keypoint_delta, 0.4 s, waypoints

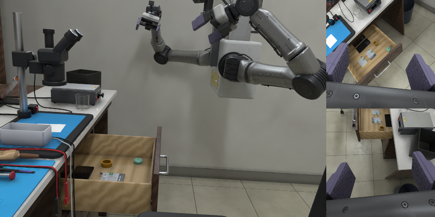R -85 9 1593, -14 56 -81, -97 -25 -1, 94. L 146 3 1056, -72 55 43, 68 41 60, 94. Base. Camera 565, 2 27 96, 100 -6 0

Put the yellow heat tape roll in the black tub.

R501500500499501500499501499 L501500500499500499499500499 B591500499
